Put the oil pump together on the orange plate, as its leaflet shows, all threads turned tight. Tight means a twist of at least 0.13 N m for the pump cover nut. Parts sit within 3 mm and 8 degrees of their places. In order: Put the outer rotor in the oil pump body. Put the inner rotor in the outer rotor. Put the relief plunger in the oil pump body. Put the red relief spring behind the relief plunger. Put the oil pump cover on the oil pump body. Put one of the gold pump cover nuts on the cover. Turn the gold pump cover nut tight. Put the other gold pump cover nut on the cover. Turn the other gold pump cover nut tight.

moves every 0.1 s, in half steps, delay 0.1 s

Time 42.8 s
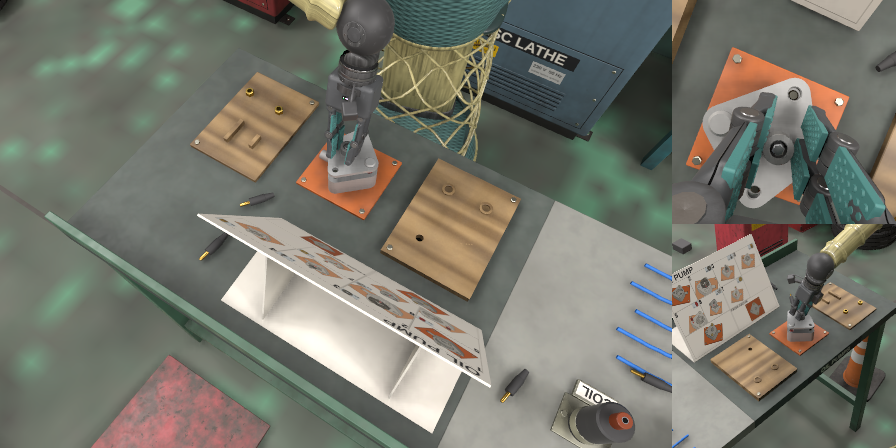C563 R505680383488595473410501543024e418595469

R500504500
R500508500
R502510499
R502512499
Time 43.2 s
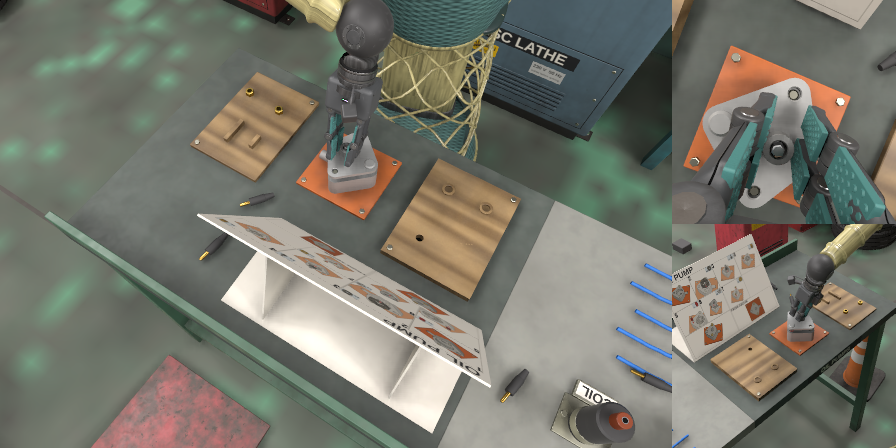C563 R505682384488596473410501543024e418595468

R500510500e496512495
R501508502
hold
R500502500
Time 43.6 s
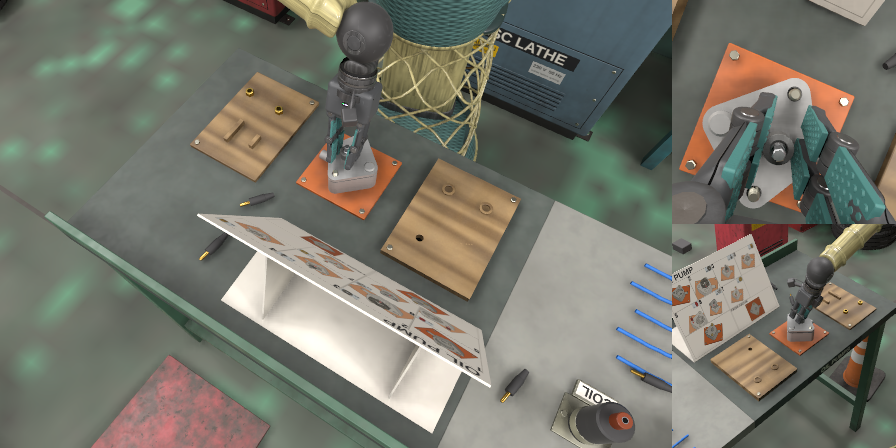C563 R505684384488595473410501543024e418597467

hold
hold
hold
R502498499500500500513
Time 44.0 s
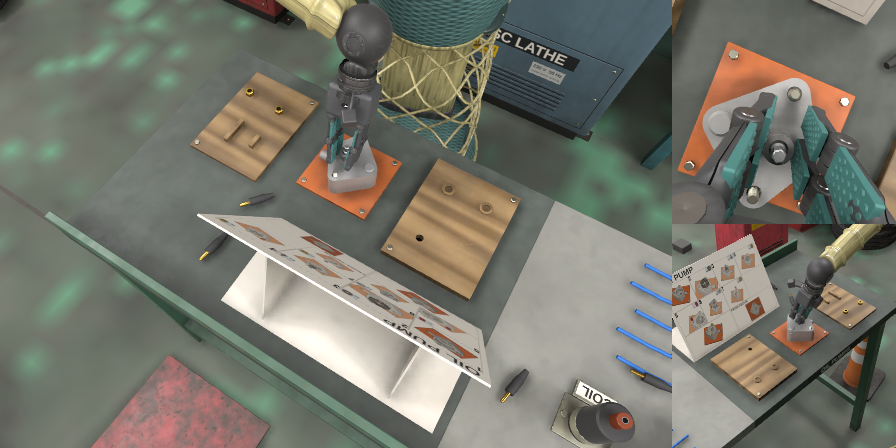C563 R505684383488595473410501543024e418597467

hold
hold
R501500502
R501488502
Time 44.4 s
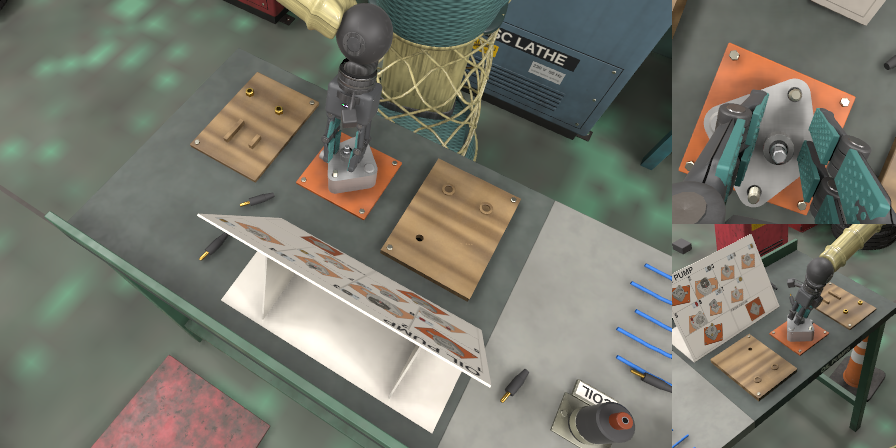C563 R505684383488595473410501543037e418597467

R500466500
R491448510502480506508
R476446531504446516500
R460468550504420522500
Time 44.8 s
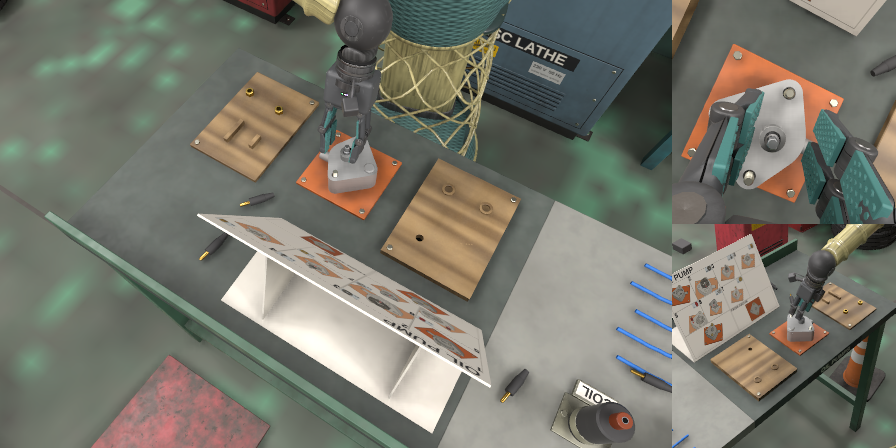C563 R503675386488595472404496526045e416594473

R447498562506408526500e440528576
R444522565510406526500e437542575
R446530565516408524500e445542572
R450528563519412520500e451540567
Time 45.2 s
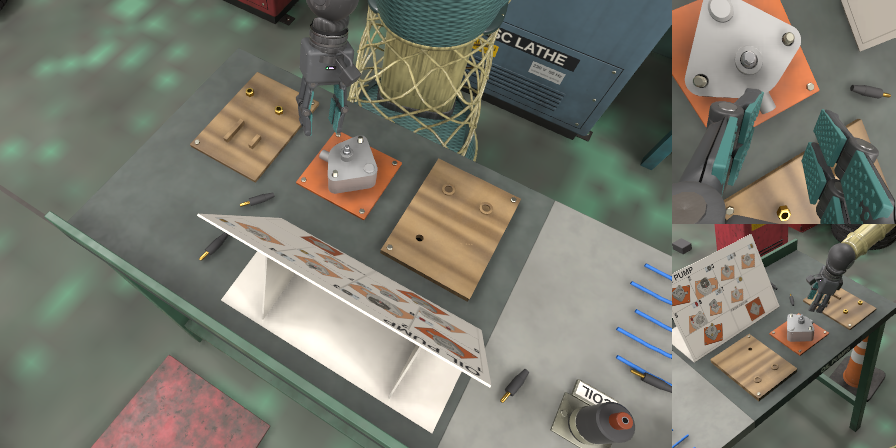C563 R491678400491595471411480458045e403601489

R452526562522416517500e458540562
R452526562525416514500e463538558
R455526559526418511500e469538551
R456526556528418506500
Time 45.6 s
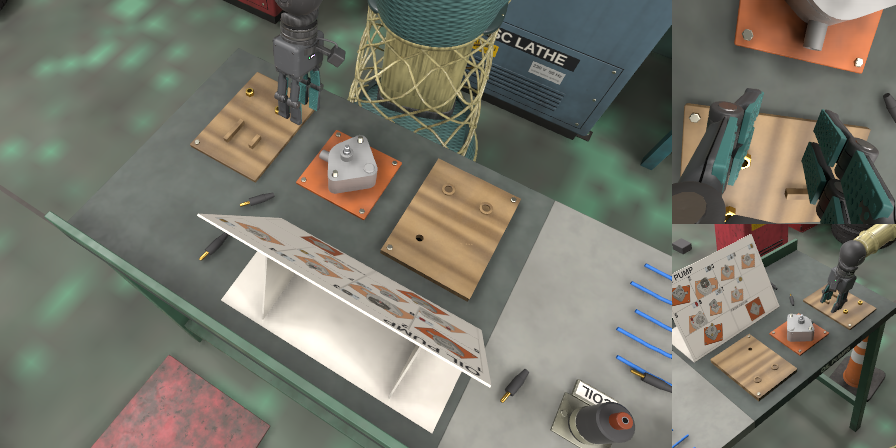C563 R481683413496598483455483412045e395610502

R459524553527424502500
R466518544523438499500
R477512533519456499500
R491506514511478500500
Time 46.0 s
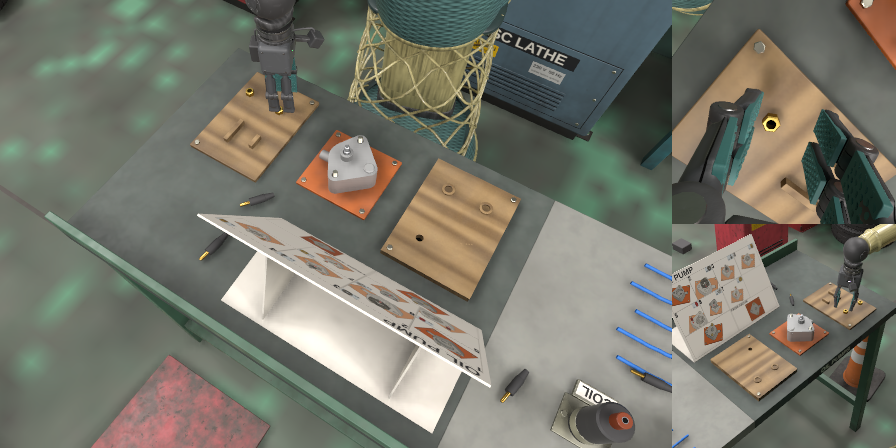C563 R473687423500600499500499400045e391616510

hold
hold
hold
R494514500500504500486
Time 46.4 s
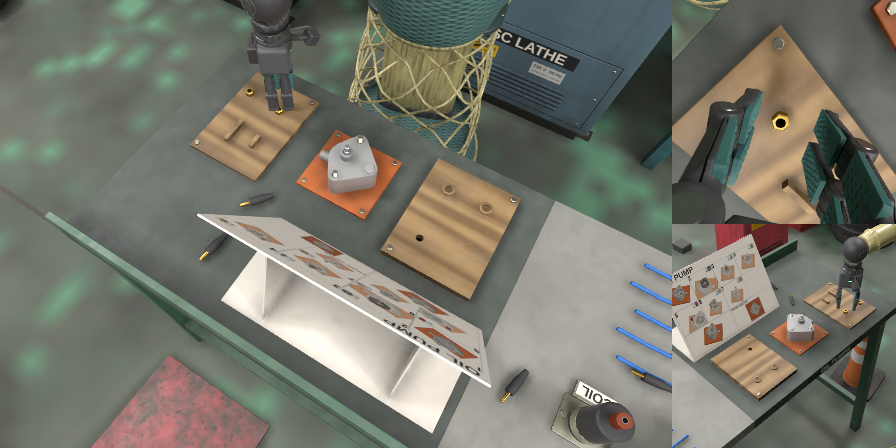C563 R473688423500600500503500400045e391616510

R487530501500508500500
R487536501500510500500
R492532501498508501500
R498526501
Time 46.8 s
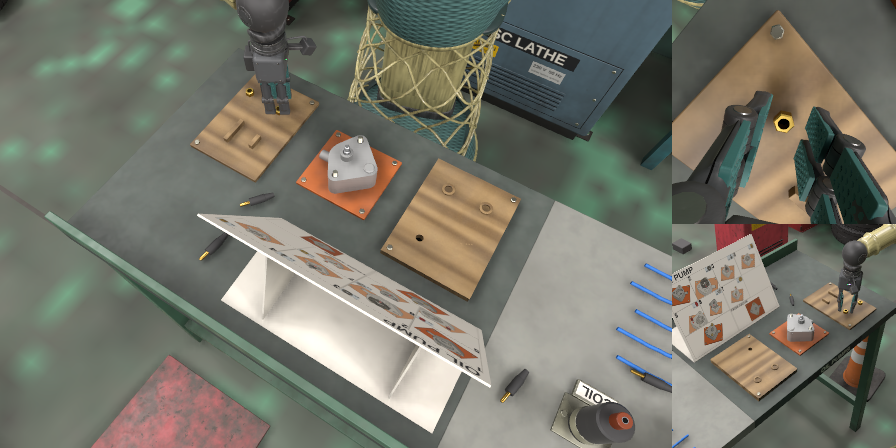C563 R470694423500600500497500400031e390619511

R500522500
R500514500
hold
hold
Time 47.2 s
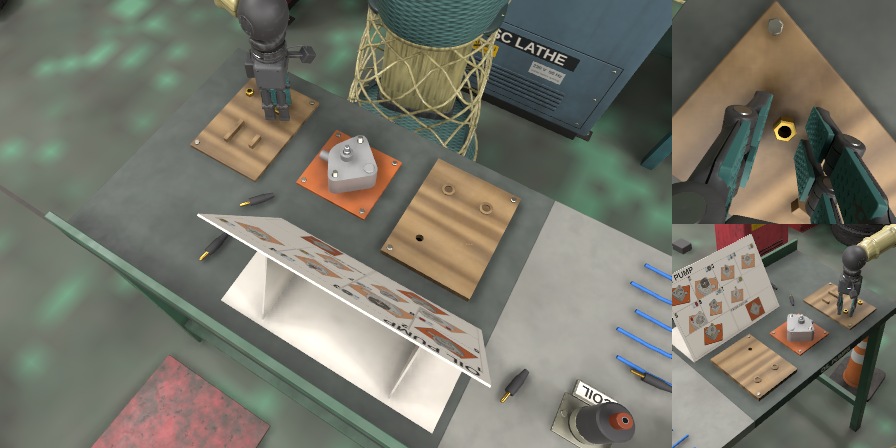C563 R470697423500600500496500400031e389620510

hold
hold
R502498499500500500468
hold
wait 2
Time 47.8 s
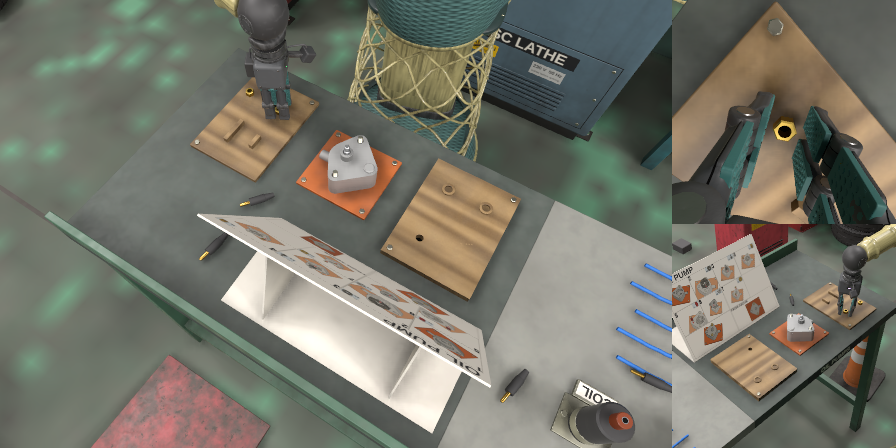C563 R470697423500600499496500400013e389620510

hold
hold
R502498499500498500500
R509484486500484500500
R520468468500466500500e512486465
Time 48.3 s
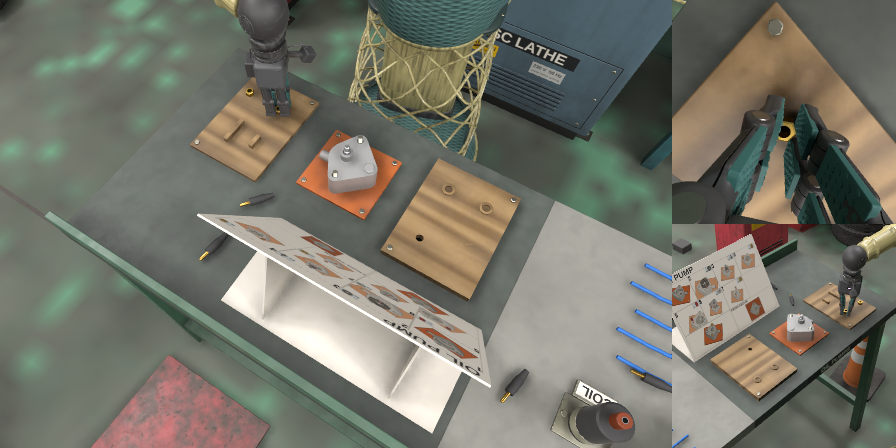C563 R471697423500600500498500400013e390619509

R534464445500442500500e523478439
R547468428500422500500e532476418
R551468417500412500500e539478409
R550468415498408501500e541482413
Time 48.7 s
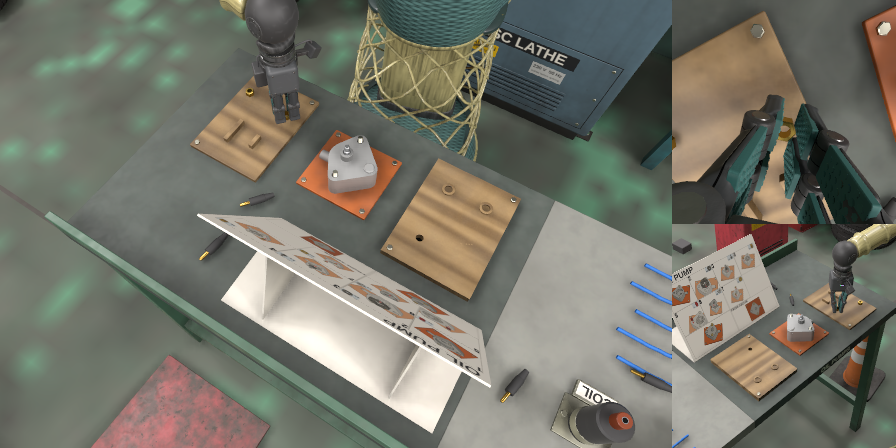C563 R478690410501600500544500410013e396614493

R550470420498408501500e542486417
R550470420498408501500e545490418
R551470417498408501500
R549472418500410500500
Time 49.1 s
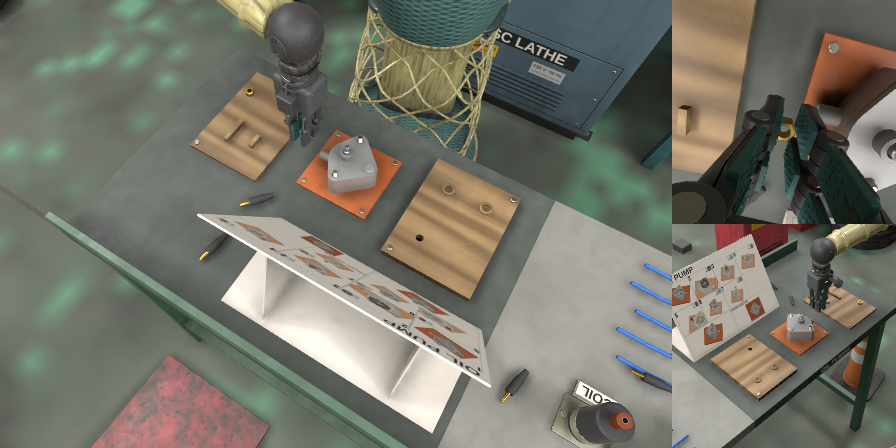C563 R489683393500600500591500458013e406612475

R545474424498416501500
R542478432498424501500
R530494451498440501500
R519508471498458501500
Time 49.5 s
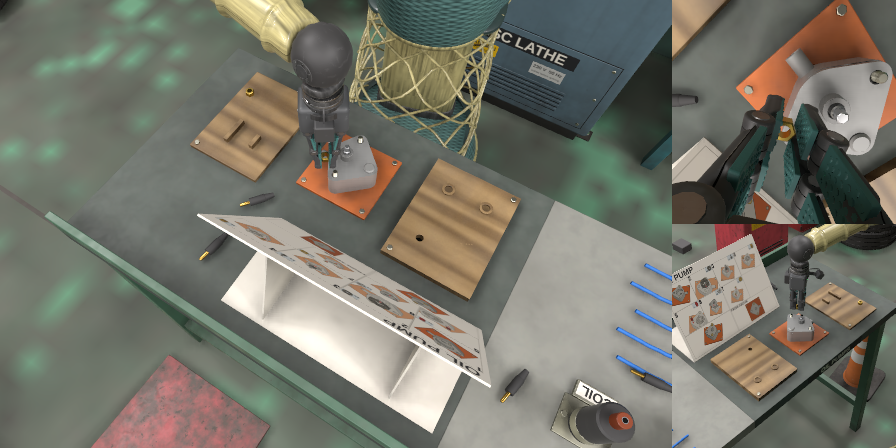C563 R498678377500600500599500516013e415611462

R507510486499478498500
hold
hold
hold
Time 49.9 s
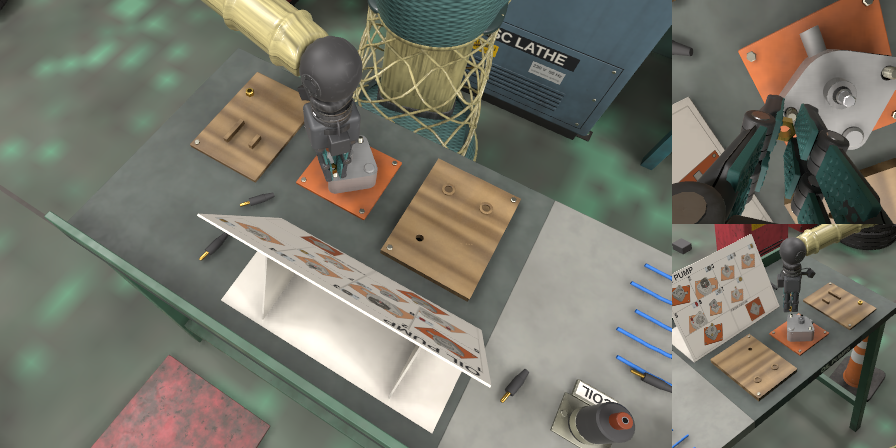C563 R500680374501600500595499530013e416613460

hold
R504506505501500502500
R508512510
R510514509
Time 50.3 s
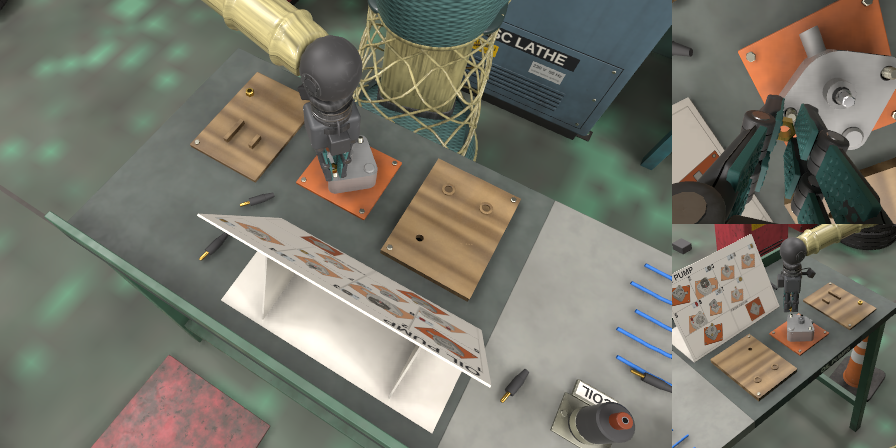C563 R500680375500600500595500530013e416613460

R506510504500504500500
R501508502500526500500
R500506500500548500500
R500502500500562500500e501494502
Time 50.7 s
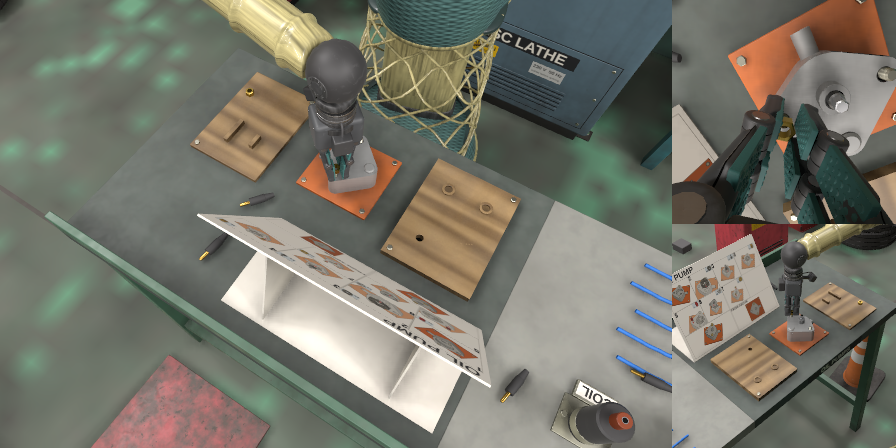C563 R501683376500600500598500518013e416612460

R502502499500568500500
R500502500500566500500
R500502500500560500500
R501504502500542500500
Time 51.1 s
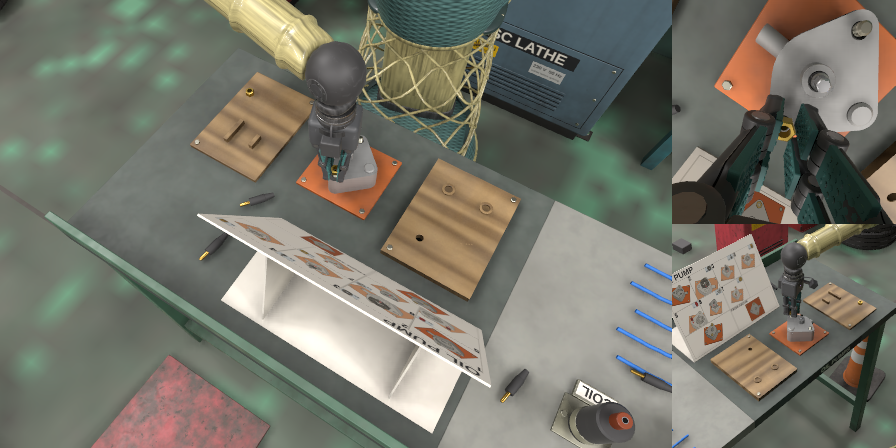C563 R501683376500600501595500470013e417610460

R503506501500530500500
R502504499500548500500
R501500502500570500500
R501496502500560500500
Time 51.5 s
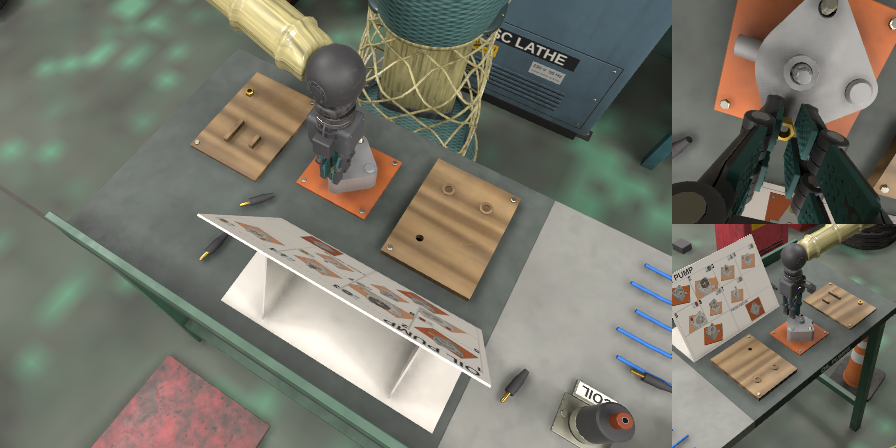C563 R501684376500600500579500439013e418608460

R501492502501534502500
R501490502500514500500
hold
hold
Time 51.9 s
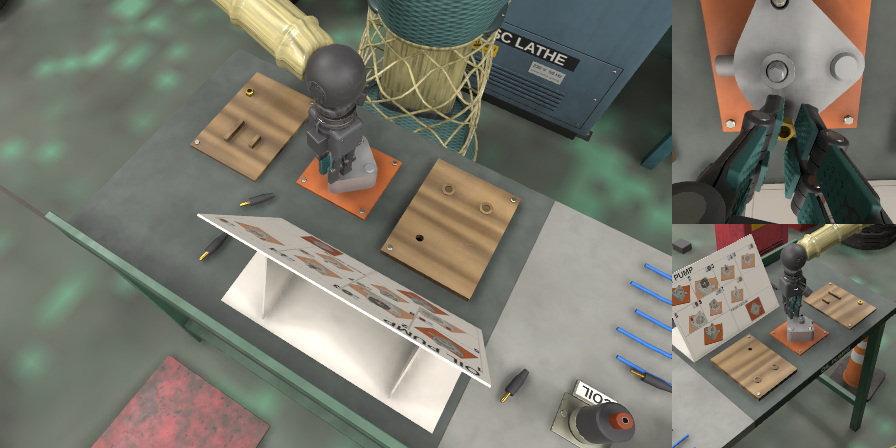C563 R501684376500600501563500422013e418606461

R501494502501542502500
R500498500501586502500
R500500500500604500500
R500500500498608501500e510474504
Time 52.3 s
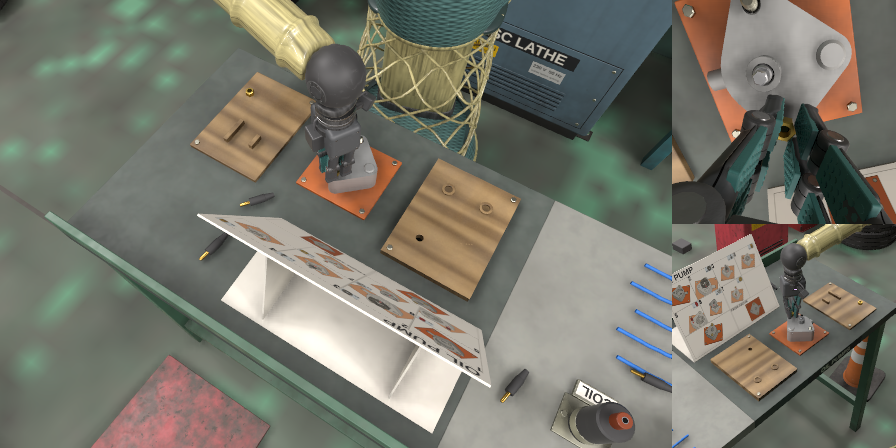C563 R501684376500600501528501404013e420602461

R500500500499608503500
R500500500501608502500
R500500500500606500500
R500500500498608501500
